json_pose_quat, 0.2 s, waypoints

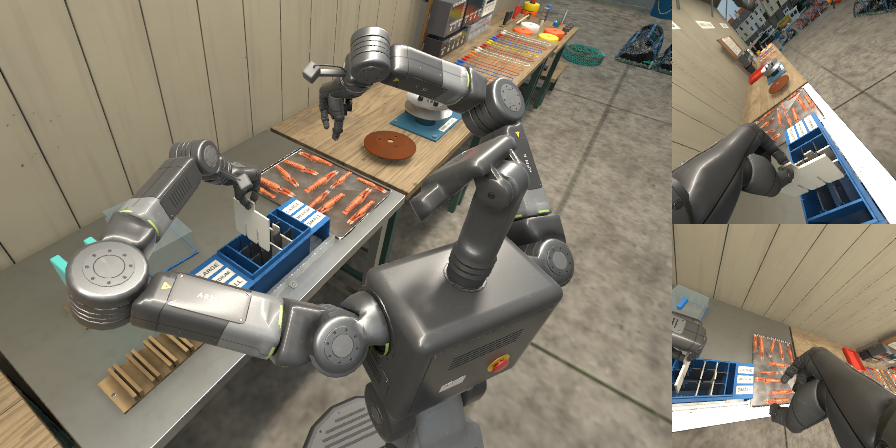R 433 51 1309, 0 0 -100, 100 0 0, 19, tips 15 23 124, 15 71 125, 7 44 75, -10 40 66, -21 39 59. L 460 239 1125, 5 -7 -100, -57 82 -9, 0, tips 15 -40 124, 16 -53 126, 7 -45 63, -10 -43 56, -22 -41 51. Base. Camera -274 393 1753, 65 -35 -68, -41 -91 7
{"right": {"position": [0.433, 0.051, 1.309], "rotation": [0.000, -0.707, -0.707, 0.003], "gripper": 0.019, "thumb": [0.015, 0.023, 0.124], "index": [0.015, 0.071, 0.125], "middle": [0.007, 0.044, 0.075], "ring": [-0.010, 0.040, 0.066], "little": [-0.021, 0.039, 0.059]}, "left": {"position": [0.460, 0.239, 1.125], "rotation": [0.011, -0.297, 0.954, -0.042], "gripper": 0.000, "thumb": [0.015, -0.040, 0.124], "index": [0.016, -0.053, 0.126], "middle": [0.007, -0.045, 0.063], "ring": [-0.010, -0.043, 0.056], "little": [-0.022, -0.041, 0.051]}, "base": [0.000, 0.000, 0.000]}

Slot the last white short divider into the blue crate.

{"right": {"thumb": [0.015, 0.023, 0.125]}, "left": {"position": [0.462, 0.237, 1.116], "rotation": [0.006, -0.306, 0.951, -0.053], "thumb": [0.017, -0.053, 0.119], "index": [0.019, -0.040, 0.120], "little": [-0.021, -0.041, 0.051]}}
